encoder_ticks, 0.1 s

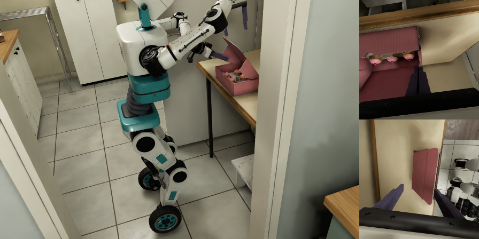R joints 115 4 -81 57 100 -107 -31, 530 -16 1170, 15 2 -99, -99 7 -14, 96. L joints 89 26 -100 129 25 -98 104, 508 66 986, 86 1 -51, -2 100 -1, 2. Torso joints 346. Base. Camera -148 -1436 1679, 19 81 -56, 95 -28 -9
3361,2097,1127,2691,3184,834,1697,96,3055,2338,916,3511,2337,928,3232,2,346,0,0,2048

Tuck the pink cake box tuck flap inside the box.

3343,2063,1113,2635,3160,843,1621,96,3055,2337,916,3510,2339,927,3233,0,345,0,0,2048
